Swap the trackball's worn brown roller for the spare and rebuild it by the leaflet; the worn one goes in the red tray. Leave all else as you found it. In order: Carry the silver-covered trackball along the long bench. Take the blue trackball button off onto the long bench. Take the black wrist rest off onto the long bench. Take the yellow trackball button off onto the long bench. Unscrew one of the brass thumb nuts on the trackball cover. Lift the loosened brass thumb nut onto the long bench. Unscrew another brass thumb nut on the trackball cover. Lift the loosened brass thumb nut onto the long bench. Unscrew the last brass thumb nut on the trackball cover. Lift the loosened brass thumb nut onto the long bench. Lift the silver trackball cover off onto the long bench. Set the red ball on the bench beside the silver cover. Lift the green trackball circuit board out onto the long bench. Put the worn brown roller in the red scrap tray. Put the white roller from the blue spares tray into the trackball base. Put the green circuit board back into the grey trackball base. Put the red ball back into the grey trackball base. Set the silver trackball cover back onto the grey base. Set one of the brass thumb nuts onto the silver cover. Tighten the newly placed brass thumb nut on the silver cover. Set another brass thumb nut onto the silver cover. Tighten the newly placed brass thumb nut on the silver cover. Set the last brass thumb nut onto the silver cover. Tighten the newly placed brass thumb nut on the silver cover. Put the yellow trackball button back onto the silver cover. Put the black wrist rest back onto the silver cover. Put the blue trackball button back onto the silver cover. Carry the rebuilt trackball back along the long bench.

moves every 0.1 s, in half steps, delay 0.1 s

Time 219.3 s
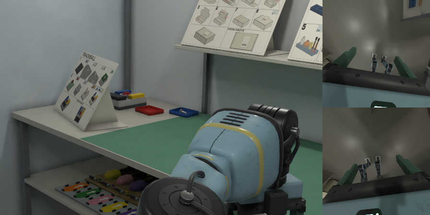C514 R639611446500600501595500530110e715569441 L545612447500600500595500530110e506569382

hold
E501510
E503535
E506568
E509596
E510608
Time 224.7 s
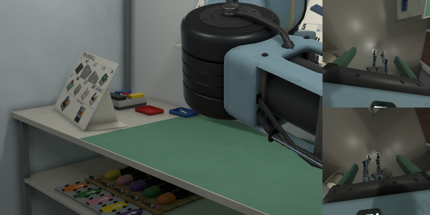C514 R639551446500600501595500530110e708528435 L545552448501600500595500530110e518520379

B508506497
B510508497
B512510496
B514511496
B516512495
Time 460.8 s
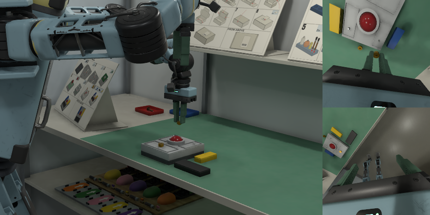C514 R514550588501600500513500401110e491528522 L519624701500600500416500554017e458535736

L483494482500396500500e498488501
L484498485499406498500e497492503
L485510487497422499500e499500503
L490518492498448501500
L497524497500476500500
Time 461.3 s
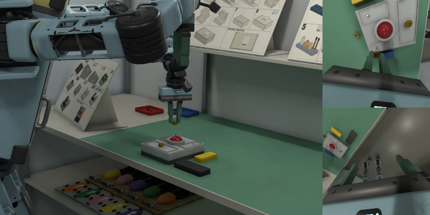C514 R514551588501600500513500401110e491528522 L514624697500600500405500469017e458533737

L499524498
L500514500
L500504500
L500502500
hold
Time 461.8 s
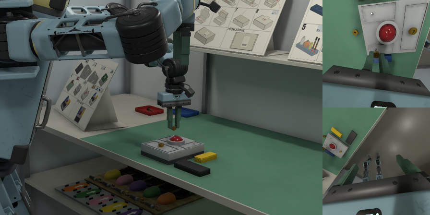C514 R514550588501600500513500401110e491528522 L514628697500600500409500459017e459535736

hold
hold
L500512500
L503524501
L503526501
L503520501
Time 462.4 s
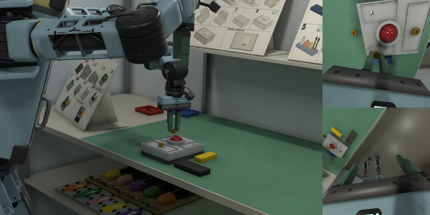C514 R514551588501600500513500401110e491528522 L514631697500600500409500459017e459537735

L500518500
L500516500500506500500
L499516503500546500500
L499514503501590502500
L498512505503610501500e501502497
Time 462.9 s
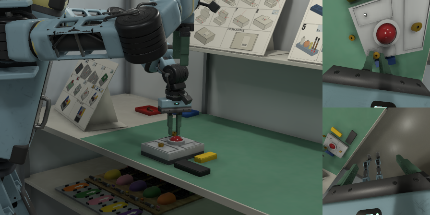C514 R514551588501600500513500401110e491528522 L514634696500600500400500492017e460539734

L500510504502614499500e501500497
L500500500500614500500
L500500500500614500500
L500502500500614500500
L500502500500614500500
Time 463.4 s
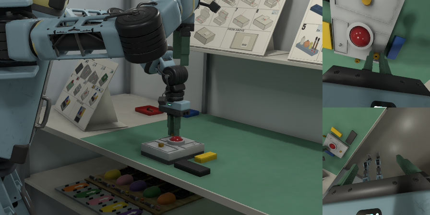C514 R514551588501600500513500401110e491528522 L514635697500600500436500577017e460540734

L500502500501612502500e504498498
L502502499501612502500
L502502499500614500500
L502502499500614500500
L502502499500614500500e501498497
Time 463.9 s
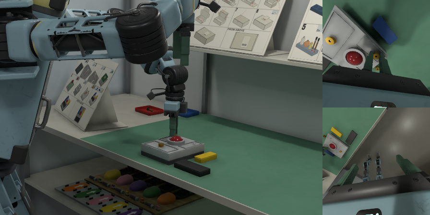C514 R514550588501600500513500401110e491528522 L514635697500600500537500593017e460540735

L502502499500612500500
L502502499500612500500
L501502497501614502500
L499502498501614502500
L499502498500614500500e502498499
